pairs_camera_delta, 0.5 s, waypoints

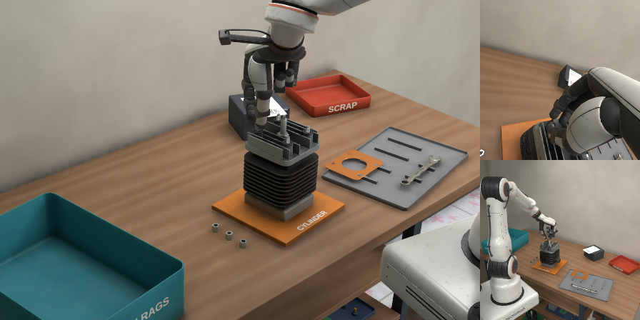R 37 -90 1554, -4 87 49, -15 -49 86, 15, tips 21 49 177, 34 84 178, 9 85 178, -14 57 88, -31 56 79. Base. Camera 904, 2 -87 -49

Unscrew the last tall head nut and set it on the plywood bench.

position x=-3 y=-1 z=+1 rotation rx=-2.3 ry=+52.3 rz=+28.5 grip=+1 thumb thumb_x=+0 thumb_y=+0 thumb_z=+0 index index_x=+0 index_y=+0 index_z=+1 middle middle_x=+0 middle_y=+1 middle_z=+0 ring ring_x=+0 ring_y=+0 ring_z=+5 little little_x=+1 little_y=+0 little_z=+5 | base forward=+0 left=+0 turn_left=+0.0
